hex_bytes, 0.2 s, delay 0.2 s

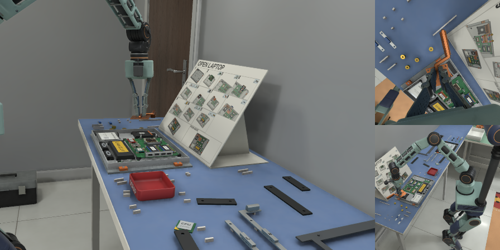R -155 247 1205, 7 100 -3, 100 -7 2, 9. Base. Camera 329, 2 23 97, 100 -7 0

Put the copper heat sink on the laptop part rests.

A026D782E7AC7EC9ACFFF800800800
